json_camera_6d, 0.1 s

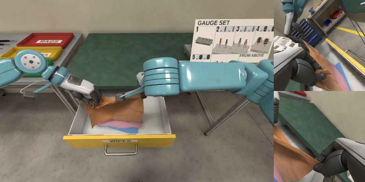R 21 17 446, 0 63 78, -9 -78 62, 0, tips 14 44 123, 23 51 126, 5 45 124. L -177 49 468, 10 66 75, -99 7 7, 0, tips 16 -45 123, 17 -58 126, 5 -53 124. Base. Head 0 49. Camera 1311, 0 -66 -75
{"right": {"position": [0.021, 0.017, 0.446], "rotation": [-0.996, 0.072, -0.061, -0.094, -0.777, 0.623], "gripper": 0.000, "thumb": [0.014, 0.044, 0.123], "index": [0.023, 0.051, 0.126], "middle": [0.005, 0.045, 0.124]}, "left": {"position": [-0.177, 0.049, 0.468], "rotation": [0.006, 0.751, -0.660, -0.995, 0.071, 0.072], "gripper": 0.000, "thumb": [0.016, -0.045, 0.123], "index": [0.017, -0.058, 0.126], "middle": [0.005, -0.053, 0.124]}, "base": [0.000, 0.000, 0.000], "head": [0.000, 0.850]}

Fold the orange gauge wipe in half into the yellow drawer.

{"right": {"position": [0.021, 0.027, 0.451], "rotation": [-0.996, 0.069, -0.063, -0.093, -0.778, 0.622], "gripper": 0.000, "thumb": [0.019, 0.068, 0.110], "index": [0.018, 0.029, 0.115], "middle": [0.005, 0.037, 0.119]}, "left": {"position": [-0.178, 0.061, 0.474], "rotation": [0.011, 0.751, -0.660, -0.995, 0.073, 0.067], "gripper": 0.000, "thumb": [0.019, -0.068, 0.111], "index": [0.020, -0.037, 0.118], "middle": [0.005, -0.047, 0.120]}, "base": [0.000, 0.000, 0.000], "head": [0.001, 0.850]}
